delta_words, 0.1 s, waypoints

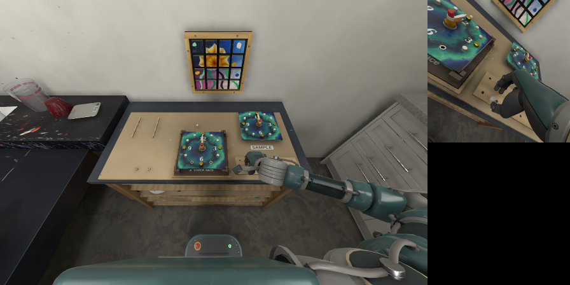R 159 593 287, 0 100 0, -1 0 100, 28, tips 15 25 124, 24 68 125, 6 68 125, -10 40 66, -21 39 60. Base. Head 0 54. Camera 1456, 0 81 59, 100 0 0

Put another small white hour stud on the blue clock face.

R down 3 close 2t500502500i500498500m500498500r500501499l500499499 B501500500
